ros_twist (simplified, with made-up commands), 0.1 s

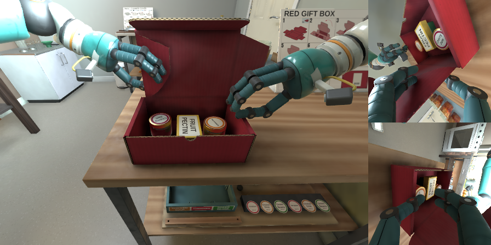R 436 -133 105, 5 82 -57, -15 57 80, 19, tips 0 -18 144, 12 18 146, -12 18 147. L 538 44 125, -3 -83 -55, 55 45 -71, 46, tips 0 32 145, 12 -30 147, -12 -32 147. Base. Head -4 37. Camera 194 -6 257, 80 -6 -60, -7 -100 0

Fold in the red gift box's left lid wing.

right_twist: {linear: {x: 0.002, y: 0.021, z: 0.082}, angular: {x: 0.00, y: 0.00, z: 0.00}}
right_gripper: {position: 0.040}
right_thumb: {thumb_x: 0.000, thumb_y: 0.000, thumb_z: 0.000}
right_index: {index_x: 0.000, index_y: 0.000, index_z: 0.000}
right_middle: {middle_x: 0.000, middle_y: 0.000, middle_z: 0.000}
left_twist: {linear: {x: 0.004, y: 0.006, z: 0.003}, angular: {x: -0.01, y: -0.13, z: -0.01}}
left_gripper: {position: 0.043}
left_thumb: {thumb_x: 0.000, thumb_y: 0.000, thumb_z: 0.000}
left_index: {index_x: 0.000, index_y: 0.000, index_z: 0.000}
left_middle: {middle_x: 0.000, middle_y: 0.000, middle_z: 0.000}
cmd_vel: {linear: {x: 0.000, y: 0.000}, angular: {z: 0.00}}
head: {pan: 0.00, tilt: 0.00}
